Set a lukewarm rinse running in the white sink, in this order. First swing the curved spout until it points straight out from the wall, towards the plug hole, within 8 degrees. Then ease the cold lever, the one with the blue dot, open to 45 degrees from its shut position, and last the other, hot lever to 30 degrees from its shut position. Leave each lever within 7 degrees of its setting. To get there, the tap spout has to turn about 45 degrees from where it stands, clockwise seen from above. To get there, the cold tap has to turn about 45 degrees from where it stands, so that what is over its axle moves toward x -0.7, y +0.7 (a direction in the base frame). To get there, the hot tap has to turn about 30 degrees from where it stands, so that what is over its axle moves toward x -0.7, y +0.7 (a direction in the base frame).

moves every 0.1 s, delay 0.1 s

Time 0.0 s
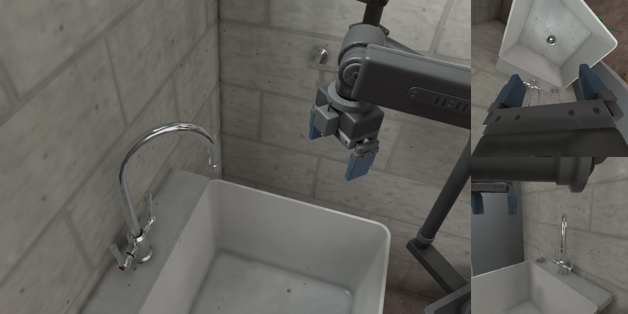C545 R543621374500600500543500410094

hold
R494502504499500502500
R485506511498501505500
R475510518498501508500
R467513524497501511500
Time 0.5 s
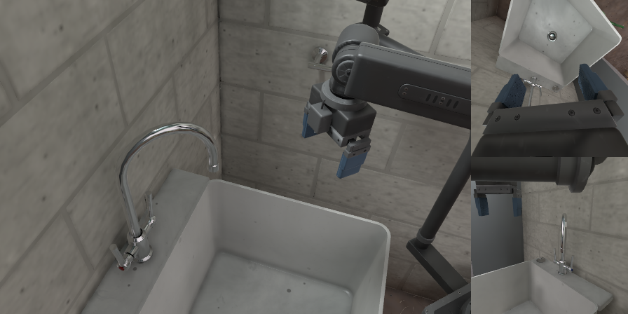C545 R539622377496600498543500410094

R460516528496501513500
R455517530495501515491
R453518530495501516500
R452518530494501516490
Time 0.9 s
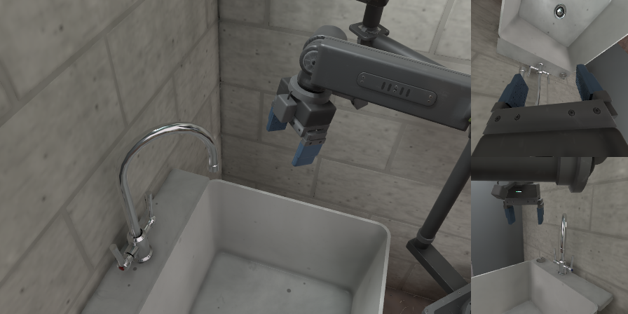C545 R522629388477597492541502409085

R452518529494501516500
R451519527494501516489
R453519522493500515500
R456520516493499514489
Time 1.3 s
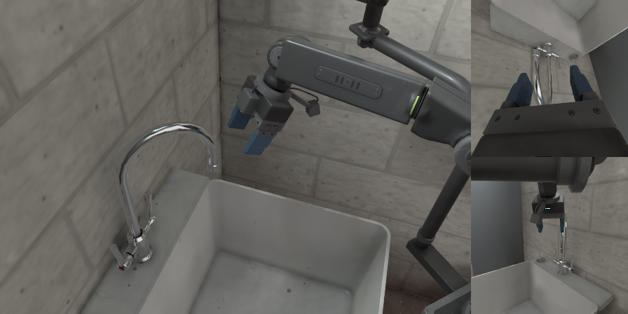C545 R502636400456589484540503408065

R462518509494498513500
R469516502494498511500
R477512497494498509500
R484509495495498507500
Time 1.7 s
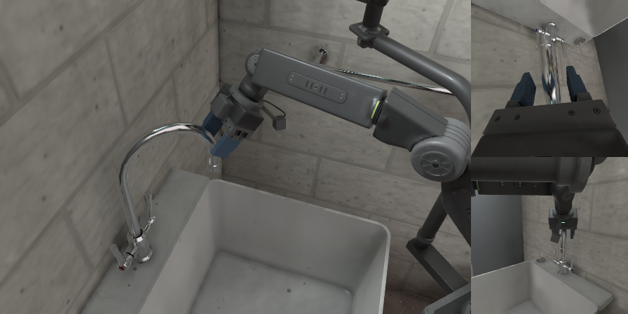C545 R488644403443578475542501409056

R491505496
hold
R499500499500500501500
hold
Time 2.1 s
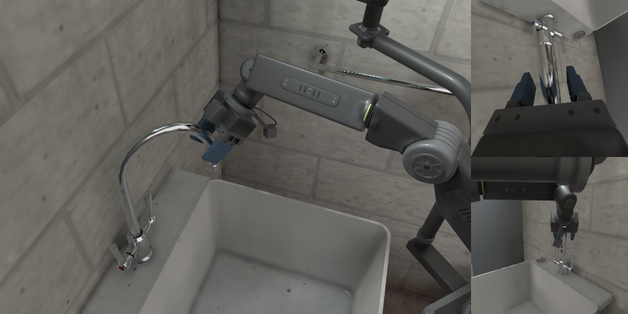C545 R485645402440575472543500410056

hold
R501500500500500500460
R500500500500500500460
R500500500500500500460
hold
R500500500500500500460
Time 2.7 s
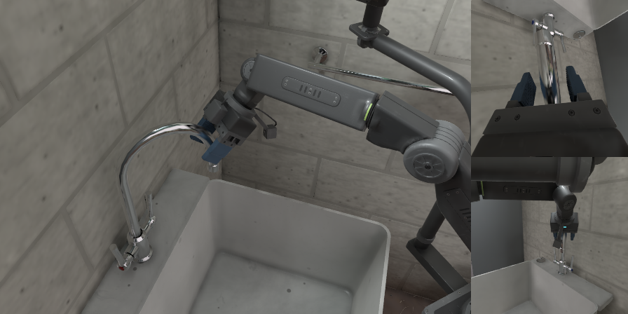C545 R485646402439574472543500410050

R500500500500500500460
hold
hold
hold
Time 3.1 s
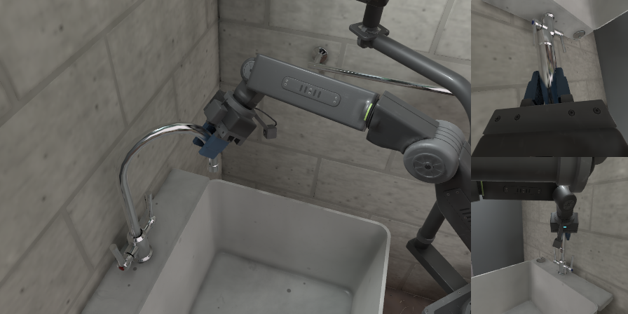C545 R485646402439574472543500410023

hold
R501500499500501500500
R503500494500504500500
R505500488500509500500
R507501480500514500500
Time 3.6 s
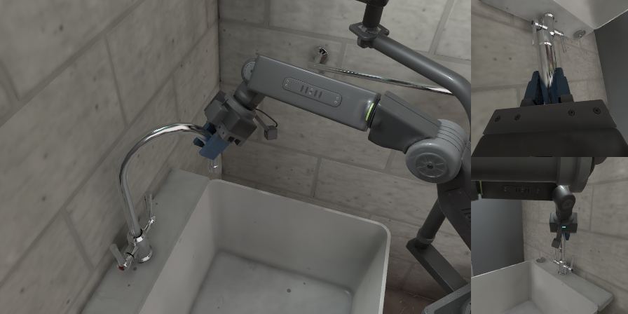C545 R485646401439574473540500409023

R507501475500516500500
R506500472500517499500
R504500472500517499500
R502500471499518500500
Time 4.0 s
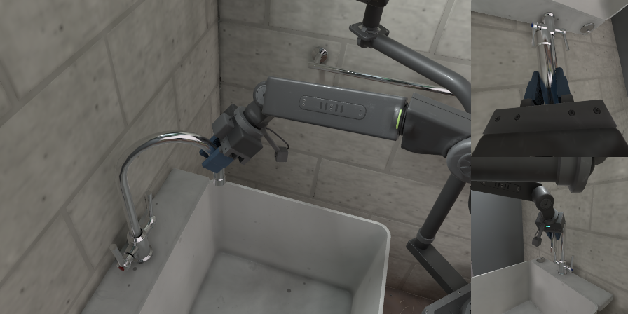C545 R488646392434574488518500402023

R500501471499518500500
R498501471499518500500
R497501472499518500500
R495501474499516500500
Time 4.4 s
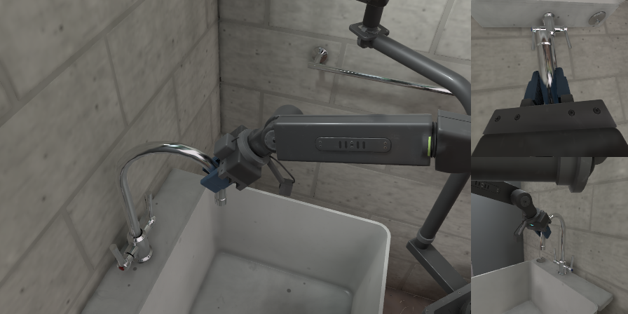C545 R489646380433574507491501400023

R495501478499513500500
R495501483499510500500
R496501489499507500500
R498501494
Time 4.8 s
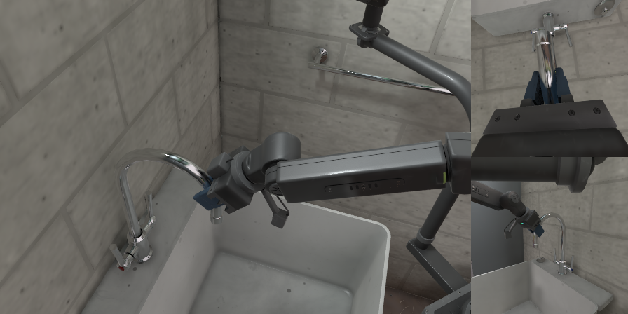C545 R487645371436574520470500405023

R499501498
hold
hold
R499500499500500500533
R500500500
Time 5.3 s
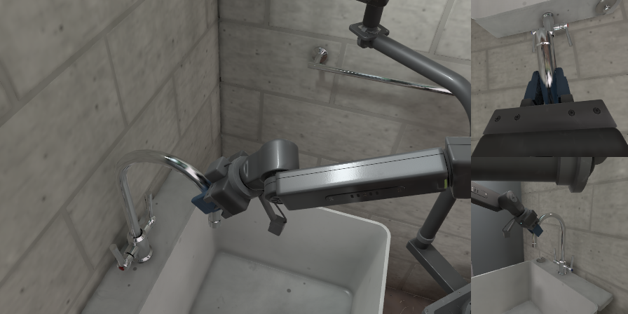C545 R487645370437574523467500406023

hold
hold
hold
hold
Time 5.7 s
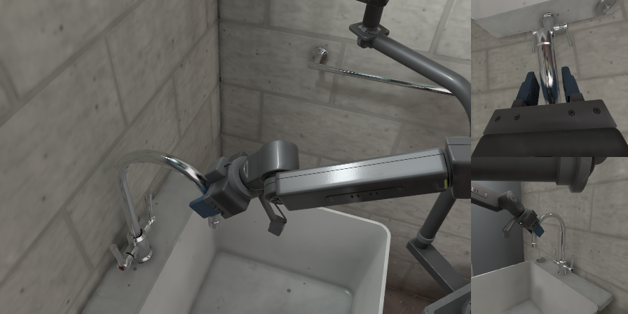C545 R487646370437574523467500406046

hold
hold
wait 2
R509507497499494499500
R519515493499488497500
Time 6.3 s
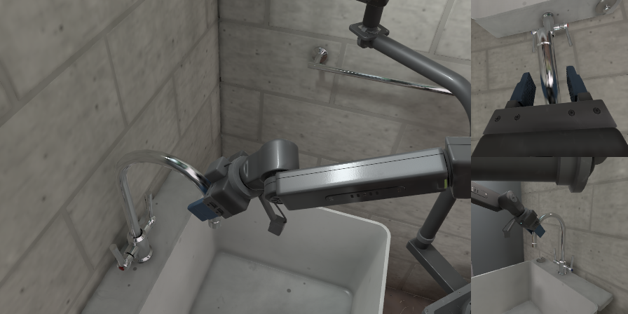C545 R487645370437574523467500406056

R529526493499485496500
R532534495498484496500
R528542504498484497500
R519546514499486498500
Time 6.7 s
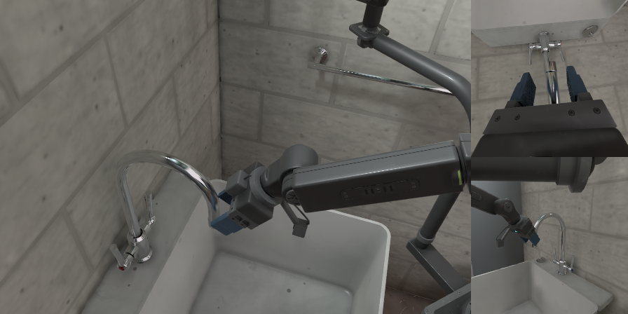C545 R497655368437577509486499401056

R503545526499489501500
R487538534499491503496
R471529538498493505500
R461521536497495507493
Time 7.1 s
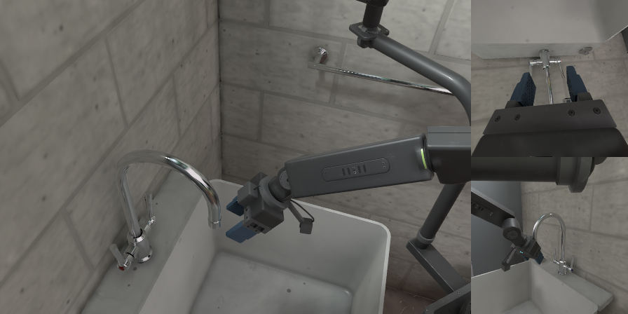C545 R499673377436577497502497400056

R454516531497498508500
R450512526498500508494
R446510523498501508500
R445509521498502508496
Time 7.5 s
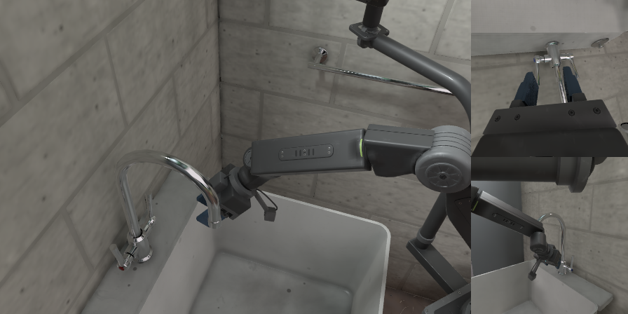C545 R481681390429570491506494400046

R447508518498503508500
R452506515497504508496
R459505510497503507500
R466503505498503506500
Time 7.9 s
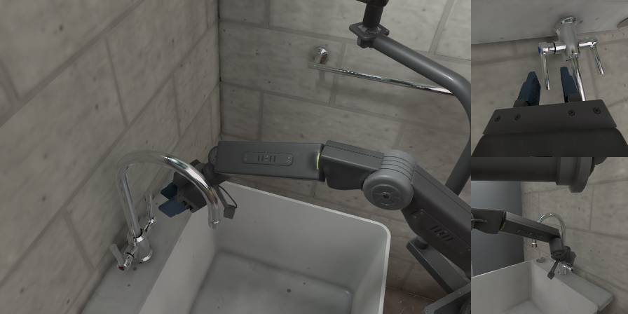C545 R460684398422561491504491401038

R474502501499502505500
R482501500499501504500
R491500500
hold
